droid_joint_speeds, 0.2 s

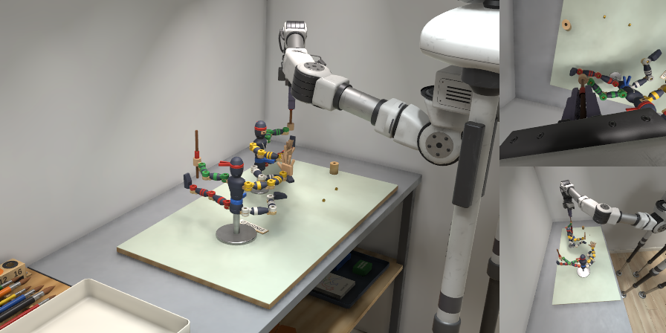R joints -11 101 86 62 83 99 90, 837 -228 256, 0 1 -100, -60 80 1, 12. Torso joints 673. Base. Camera -317 1373 866, 59 -71 -38, -77 -64 1

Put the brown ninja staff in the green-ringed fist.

[-0.04, -0.12, 0.06, 0.11, 0.07, -0.12, -0.05, 1.00, 0.000, 0.000, 0.000, 0.00]
